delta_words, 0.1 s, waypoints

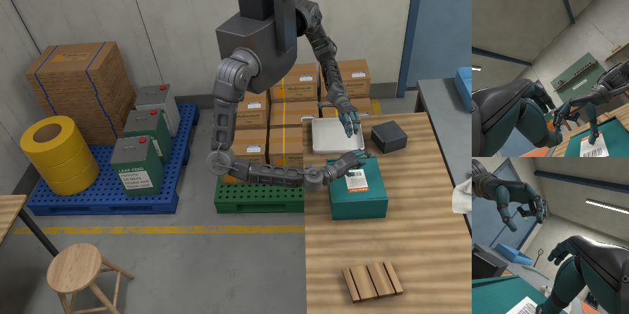R 306 1203 1122, 69 64 33, 60 -77 22, 80, tips 12 -4 122, 24 92 125, 6 92 125, -10 41 67. L 290 1131 1224, 12 62 -78, -10 79 61, 45, tips 15 -18 125, 24 -77 125, 6 -77 125, -10 -40 66. Base. Camera 2227, -10 69 71, 99 15 0

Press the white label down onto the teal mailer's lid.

R down 11 away 6 tipaway 0 close 5t504505502i500500500m500500500r500499500 L left 5 up 7 away 8 tipaway 0 open 1t500500500i500500500m500500500r500500500 B500500500
